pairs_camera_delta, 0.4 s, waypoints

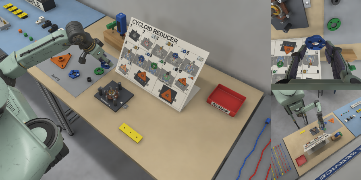R -143 -144 1040, 36 32 88, -68 -55 48, 57. Base. Camera 831, -2 -64 -77

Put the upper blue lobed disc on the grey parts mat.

position x=-24 y=-82 z=+88 rotation rx=+0.4 ry=-0.2 rz=-0.2 grip=-9 | base forward=+0 left=+0 turn_left=+0.0
